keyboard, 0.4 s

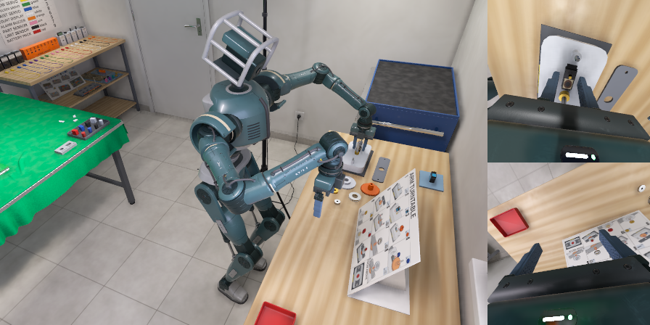R 225 725 729, 0 100 0, 51 0 86, 110. L 551 979 1360, 0 100 1, 88 1 -47, 36. Base. Camera 1037, -2 61 79, 100 3 0

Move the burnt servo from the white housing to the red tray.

L> x36
